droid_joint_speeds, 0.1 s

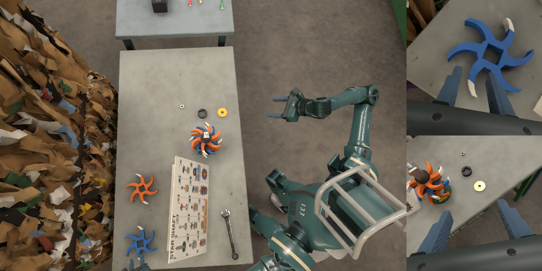R joints 103 62 -69 124 -97 81 44, 463 -196 317, 66 24 -71, 34 -94 0, 67. L joints 67 76 -73 37 -56 68 -70, 465 688 58, 54 -21 -82, -37 -93 0, 36. Torso joints 280. Base. Camera 420 305 1332, 17 -20 -97, -73 -68 1

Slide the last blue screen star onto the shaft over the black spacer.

[-0.01, 0.01, 0.00, 0.02, -0.01, -0.01, 0.02, 0.40, -0.20, -0.08, -0.18, -0.12, 0.36, -0.18, -0.23, 0.67, 0.008, 0.000, 0.000, 0.00]
